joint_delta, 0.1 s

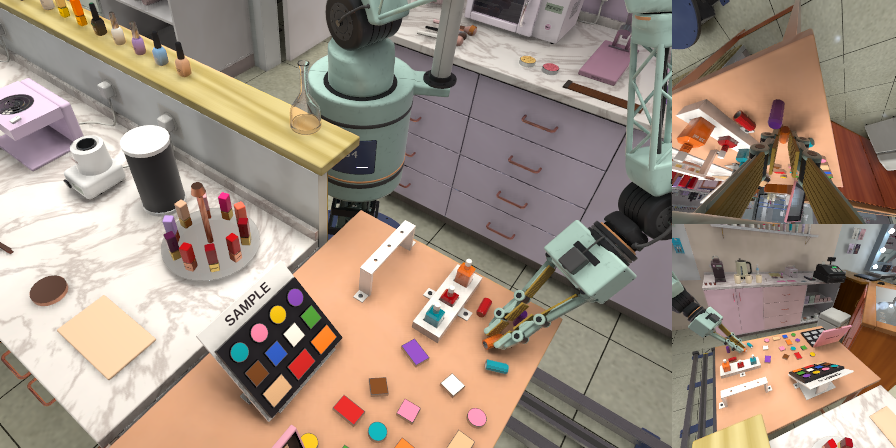R joints -46 52 105 -58 54 -27, 682 350 31, 37 -60 -71, 85 53 0, 18. Torso joints 149. Base. Camera 1231 106 854, -68 -9 -72, -15 99 1

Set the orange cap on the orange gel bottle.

R501494502503500496497
